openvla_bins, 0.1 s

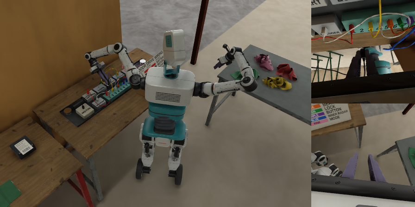R 491 -293 1929, -27 28 92, 89 -30 35, 31. L -395 -176 2006, 56 82 12, 63 -51 58, 14. Base. Camera 1496, 5 -69 -72

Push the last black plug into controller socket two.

128 128 128 128 128 128 62 127 138 138 129 129 128 0 128 128 128
